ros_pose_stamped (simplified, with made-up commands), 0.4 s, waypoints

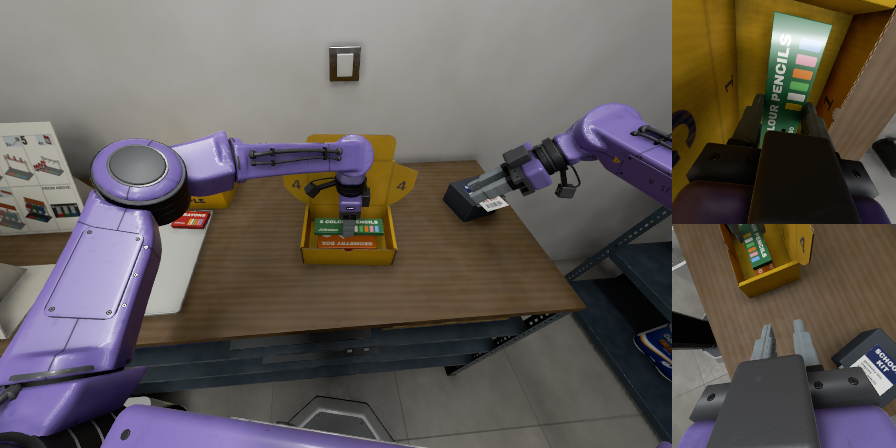R 586 -256 200, 5 65 -75, 100 -9 0, 26. L 553 29 86, 0 0 -100, -99 -11 0, 49. Base. Head 7 49. Camera 126 9 581, 65 8 -76, 12 -99 0
right_pose: {position: {x: 0.5859, y: -0.2560, z: 0.2004}, orientation: {x: -0.690, y: -0.633, z: -0.257, w: 0.238}}
right_gripper: {position: 0.0260}
left_pose: {position: {x: 0.5531, y: 0.0289, z: 0.0861}, orientation: {x: -0.744, y: 0.668, z: 0.001, w: 0.001}}
left_gripper: {position: 0.0491}
base: {forward: 0.0000, left: 0.0000, turn_left: 0.000}
head: {pan: 0.121, tilt: 0.860}

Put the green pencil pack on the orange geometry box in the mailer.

right_pose: {position: {x: 0.5865, y: -0.2557, z: 0.2002}, orientation: {x: -0.690, y: -0.633, z: -0.257, w: 0.239}}
left_pose: {position: {x: 0.5556, y: 0.0290, z: 0.0383}, orientation: {x: -0.744, y: 0.668, z: 0.000, w: 0.002}}
left_gripper: {position: 0.0477}
base: {forward: -0.0001, left: 0.0000, turn_left: 0.000}
